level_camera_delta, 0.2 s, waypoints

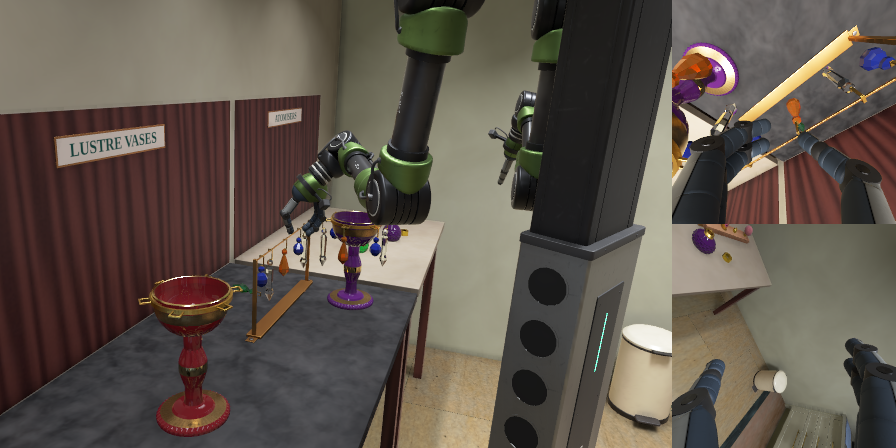R 553 222 1630, 21 50 84, 41 -83 39, 126, tips 0 -75 146, 12 74 147, -12 74 147. L -71 384 1302, -21 95 22, -87 -8 -48, 29, tips 0 24 145, 12 -22 146, -12 -23 146. Base. Camera 1395, 2 27 96, 100 -6 0

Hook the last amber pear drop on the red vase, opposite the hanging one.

R500500500i500500500m500500500 L504520498510479506501t500499500i500500500m500500500 B500500500
